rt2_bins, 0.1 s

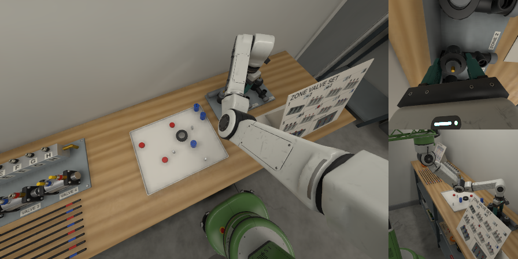R 791 -277 69, 0 0 -100, -98 -20 0, 58. Base. Head -28 68. Camera 492 168 630, 33 -18 -93, -47 -88 0

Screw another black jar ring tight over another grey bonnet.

0 128 128 128 128 128 86 125 128 128 128 128 128
